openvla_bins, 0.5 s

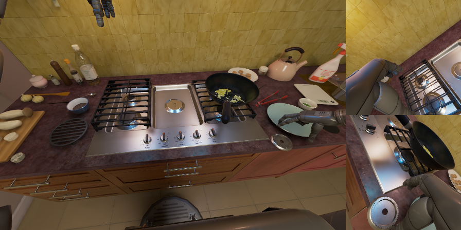R 549 74 558, 0 67 75, -67 -55 50, 96, tips 15 -12 123, 24 105 124, 6 106 125, -10 40 66, -21 39 60. L -193 -283 355, 0 67 74, 10 74 -67, 96, tips 15 12 123, 21 -106 124, 4 -106 125, -13 -107 122, -28 -104 102. Base. Head -6 48. Camera 560, 0 -67 -75

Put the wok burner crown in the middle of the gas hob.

128 141 142 128 128 128 255 128 128 128 128 128 128 128 128 128 128 128 128 128 128 128 128 128 128 128 128 128 255 128 128 128 128 128 128 128 128 128 128 128 128 128 128 128 128 128 128 128 128
